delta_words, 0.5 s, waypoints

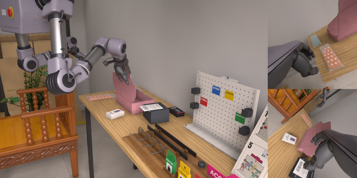R -48 351 1216, 38 92 7, -32 6 95, 74, tips 15 2 124, 25 91 126, 5 91 125, -15 92 122, -37 91 108. L -338 403 1633, 1 99 -14, -87 -5 -49, 35, tips 15 -22 124, 23 -71 125, 5 -71 125, -13 -72 122, -33 -72 109. Base. Camera 588, 0 31 95, 100 0 0

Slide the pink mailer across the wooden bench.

R left 72 down 67 away 20 tipnear 7 ccw 14 tipleft 15 close 1t500500500i500500500m500500500r500500500l500500500 L right 0 close 1t500500500i500500501r500500500l500500500 B500500500
